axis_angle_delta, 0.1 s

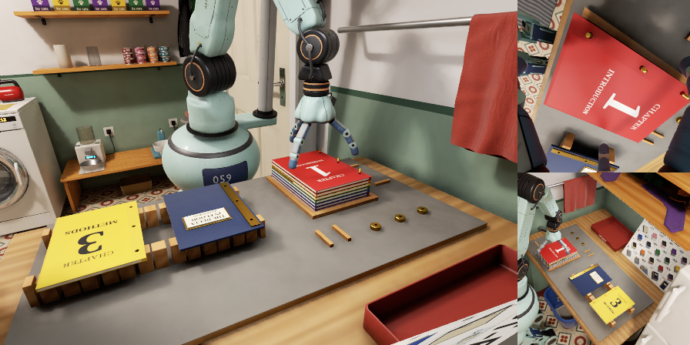R 280 162 95, -3 0 -100, 100 0 -3, 142, tips 0 -102 133, 87 50 134, -87 51 134. Base. Camera 884 -243 363, -84 36 -40, 41 91 -4

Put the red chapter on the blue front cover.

position: 0.0 -0.3 -1.9; rotation: -0.06 0.01 1.00 0.5; thumb: 0.0 0.0 0.0; index: 0.1 0.0 -0.1; middle: -0.1 0.1 -0.1
base: 0.0 0.0 0.0
